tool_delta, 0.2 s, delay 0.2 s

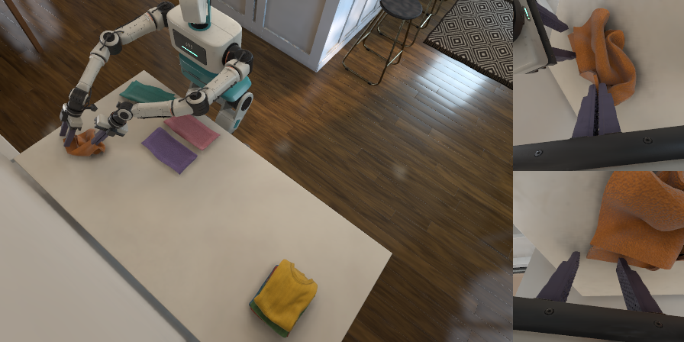R -801 1305 833, -48 81 -33, 53 -3 -85, 60. L -632 1249 790, -70 69 -18, 67 72 17, 3. Base. Camera 2128, 8 88 47, 100 -9 0

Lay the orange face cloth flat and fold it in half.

R501500502 L500500500500500500498 B500500500
